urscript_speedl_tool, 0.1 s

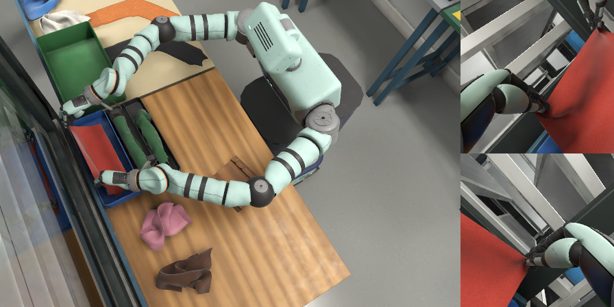R -430 1016 535, -47 84 -27, -73 -54 -41, 0, tips 15 38 105, 19 44 106, 5 36 104. L -308 1045 355, -62 79 4, 79 61 7, 0, tips 12 -40 104, 18 -39 104, 3 -41 107. Base. Camera 1938, 8 91 40, 100 -8 0

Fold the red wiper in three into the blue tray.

speedl(in_tool([0.001, 0.015, -0.020, 0.00, 0.00, 0.00]), a=5) # right
rq_move(255) # right
set_thumb([0.000, 0.000, 0.000]) # right
set_index([0.000, 0.000, 0.000]) # right
set_middle([0.000, 0.000, 0.000]) # right
speedl(in_tool([0.002, 0.010, 0.003, 0.00, 0.00, 0.00]), a=5) # left
rq_move(255) # left
set_thumb([0.000, 0.000, 0.000]) # left
set_index([0.000, 0.000, 0.000]) # left
set_middle([0.000, 0.000, 0.000]) # left
set_base([0.000, 0.000, 0.00])
